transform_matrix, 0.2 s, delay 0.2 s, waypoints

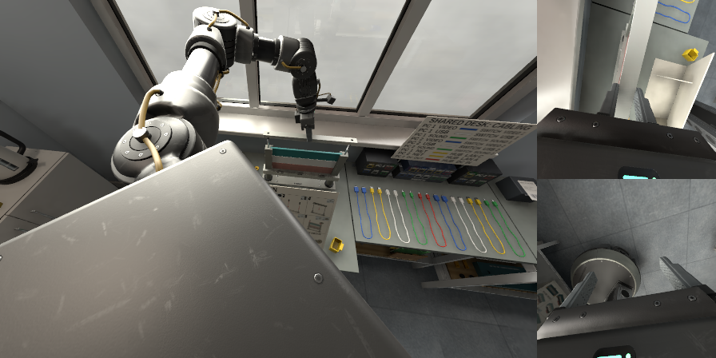R 59 -402 654, 0 0 -100, -71 -71 1, 110. L 543 410 1095, 16 -21 -96, -67 -74 5, 27. Base. Head 55 57. Camera 91 58 1607, 32 45 -83, 82 -58 0
right matrix: 0.707 -0.707 -0.005 0.059 -0.707 -0.707 -0.003 -0.402 -0.001 0.005 -1.000 0.654; gripper: 0.110
left matrix: 0.723 -0.672 0.161 0.543 -0.640 -0.739 -0.208 0.410 0.259 0.047 -0.965 1.095; gripper: 0.027
base: 0.000 0.000 0.000
head: 0.958 0.988

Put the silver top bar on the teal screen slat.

right matrix: 0.711 -0.703 -0.005 0.059 -0.703 -0.711 -0.004 -0.402 -0.001 0.006 -1.000 0.654
left matrix: 0.722 -0.672 0.163 0.543 -0.641 -0.739 -0.207 0.410 0.260 0.045 -0.965 1.091; gripper: 0.000
